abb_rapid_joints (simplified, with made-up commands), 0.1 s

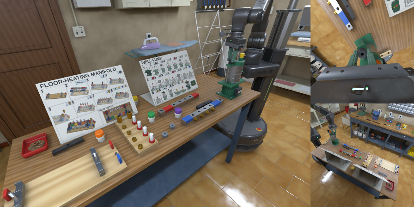R joints -42 37 74 0 69 43, 506 310 1038, 0 0 -100, -3 -100 0, 27. Torso joints 486. Base. Camera 1131 1086 1297, -16 -84 -52, -98 21 -4
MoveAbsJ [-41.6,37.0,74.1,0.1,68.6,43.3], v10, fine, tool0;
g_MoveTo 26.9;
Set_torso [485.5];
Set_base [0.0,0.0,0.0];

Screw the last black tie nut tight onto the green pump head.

MoveAbsJ [-41.6,36.9,74.2,0.1,68.6,70.8], v10, fine, tool0;
g_MoveTo 0.0;
Set_base [0.1,-0.1,0.0];
